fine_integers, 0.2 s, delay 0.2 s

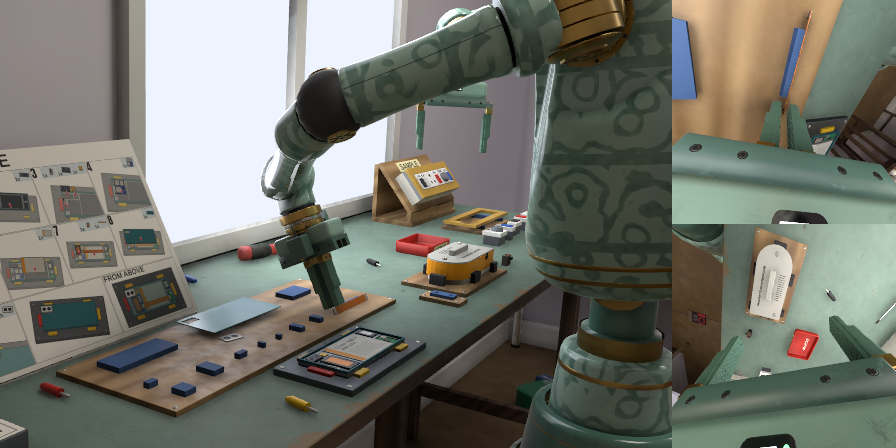R 384 -199 257, 0 1 -100, 88 48 0, 110. L 415 175 30, -45 -1 -89, -89 0 45, 10. Camera -214 1259 415, 49 -85 -20, -86 -51 5
38401,-19855,25655,-16001,-27023,-86,11000,41511,17511,2965,19595,-19557,-4637,1000

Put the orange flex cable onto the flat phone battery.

38389,-19849,25657,-16002,-27024,-84,11000,41295,17546,2573,19620,-19556,-4690,1000
